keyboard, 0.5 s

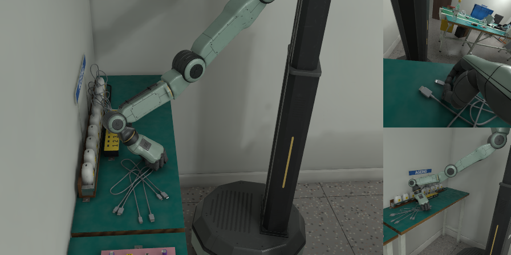R -105 1117 1397, 6 95 31, 94 5 -34, 0, tips 22 46 129, 25 64 131, 8 52 85, -13 48 76. Base. Camera 1114, 2 56 83, 100 -4 0

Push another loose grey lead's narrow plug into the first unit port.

> a1 r19 s6 thumb 0 -2 1 index 0 2 1 middle 0 0 -8 ring 0 1 -5
